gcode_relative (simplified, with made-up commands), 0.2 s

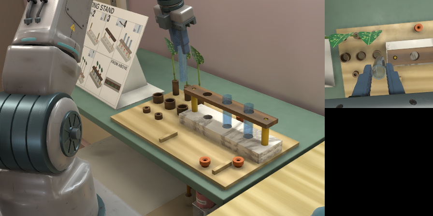R 620 312 221, 21 0 -98, -2 -100 0, 23. Camera -136 -553 624, 55 70 -45, 77 -64 -7

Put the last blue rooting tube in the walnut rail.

G91 G1 X0.1 Y-28.4 Z20.1 A0.0 B0.0 C0.0 S16.2
